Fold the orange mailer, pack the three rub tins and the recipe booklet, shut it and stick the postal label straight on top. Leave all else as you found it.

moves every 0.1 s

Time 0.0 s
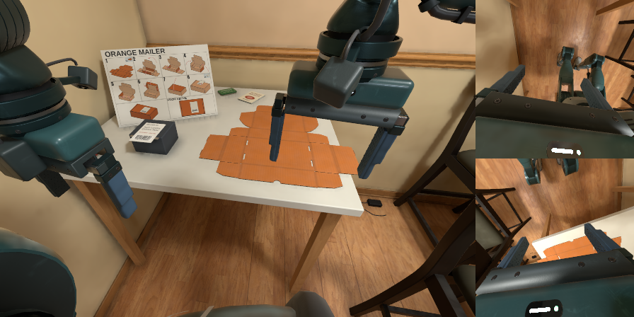C540 R530549304500600500405500530110e597506273 L451558294500600499595500470110e380510271 E517540

hold
R500498500 L500498500
R500491500e500491500 L500491500e500491500
R500483500e500482500 L500483500e500482500
R500477500e500478500 L500477500e500477500
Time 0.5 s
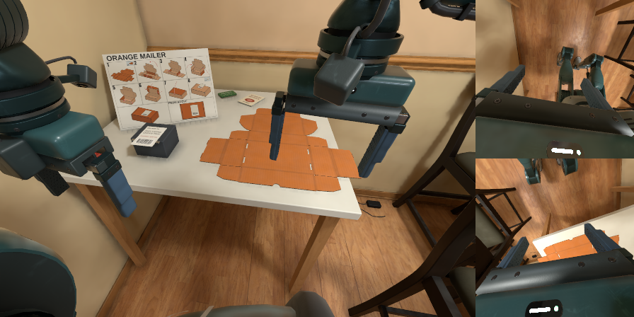C540 R529549304500600500405500530110e597507273 L451558294500600499595500470110e380511271 E517540

R500474500e499477500 L500474500e501477499
R500475500e499477499 L500475500e501477499
R500479500e500479500 L500479500e500479500
R500480500e500480500 L500480500e500480500
R500481500e500481500 L500481500e500481500
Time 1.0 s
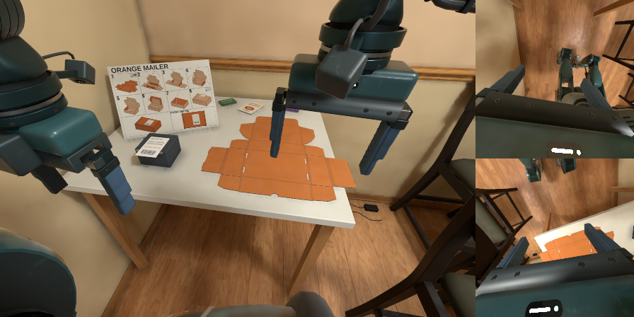C540 R530547304500600500405500530110e597506272 L451556294500600499595500470110e380510271 E517540

R500484500e501482500 L500484500e500482501
R500491500e501486501 L500491500e499487502
R500497500 L500497500
hold
hold
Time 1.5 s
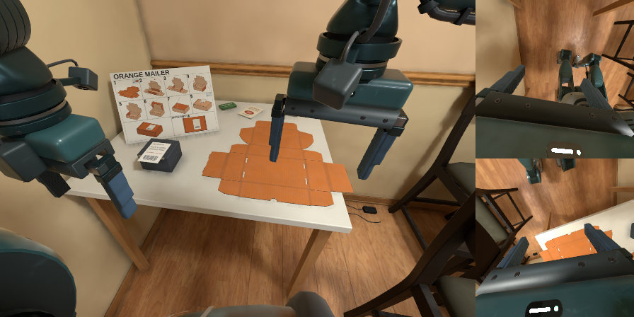C540 R530549304500600500405500530110e597506273 L451558294500600499595500470110e380510271 E517540

hold
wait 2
L500500501500499499500
L500499503500498498500
L499499505500497496500e496508498
L499499508500497495500e495510497
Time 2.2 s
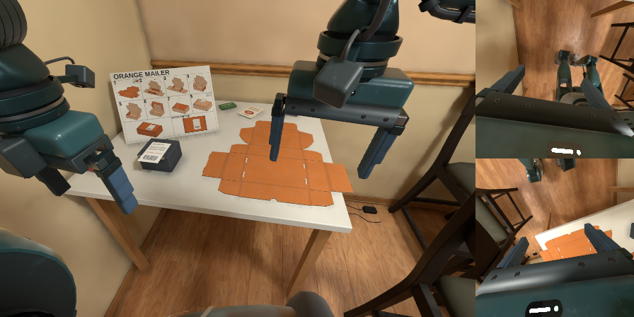C540 R529549304500600500405500530110e597505273 L451558295502600499596498472110e379512271 E517540

L500499510499496494500e494513499
L500500511499495493500e494518501
L500501513499494491500e494523501
L501501515498494490500e494525503
L502502516498494490500e496525505
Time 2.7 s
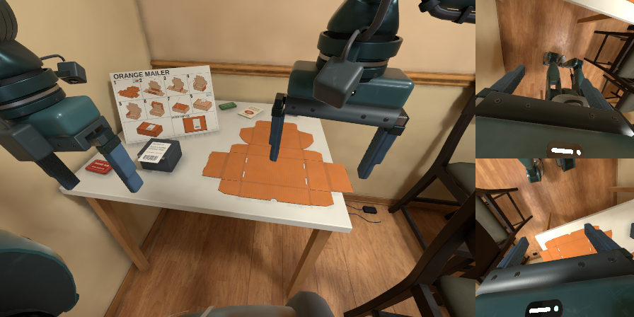C540 R530549304500600500405500530110e598506273 L451558302518598498597481482110e376523271 E517540

L503504518498495490500e497528508
L505505518497496490500e499530512
L508507519496497490500e502530516
L512508520496498491500e504530519
Re500498500 L515509521496499492500e509527523
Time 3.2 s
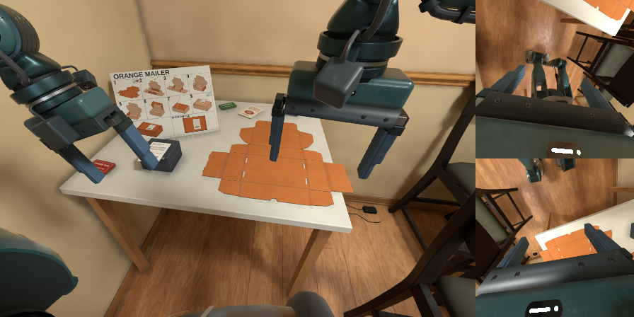C540 R529550304500600500404500530110e597506273 L455562312537593493592463491110e376540279 E517540

L519510520496501493500e512523526
L523510520496502495500e516520530
L525511518496503497500e519516531
L528511517497504499500e520511531
L529511516499505501500e524505532
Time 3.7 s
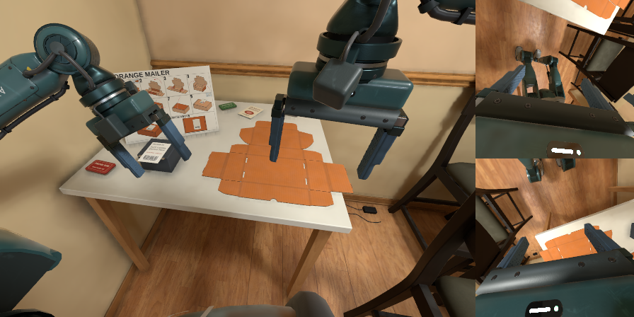C540 R530549304500600500405500530110e597505273 L468567323544589484589455490110e386549295 E517540

L531510515500505503500e526501532
L529510513500505505500e527494530
L528509512501506507500e528489529
L525508512503505508500e527485525
L522507512504504509500e527483522
